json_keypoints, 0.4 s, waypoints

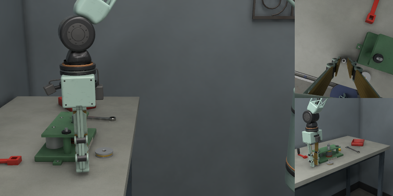R 682 -495 32, 0 0 -100, -69 -72 0, 29. Base. Camera 1315 198 440, -78 -58 -25, -60 80 0
{"arm": {"points": [682.4, -494.5, 151.8, 699.2, -477.0, 31.7, 665.0, -512.6, 31.9]}, "base": [0.0, 0.0, 0.000]}

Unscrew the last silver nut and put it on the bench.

{"arm": {"points": [667.1, -511.3, 230.1, 688.1, -496.3, 110.1, 645.7, -527.0, 110.2]}}
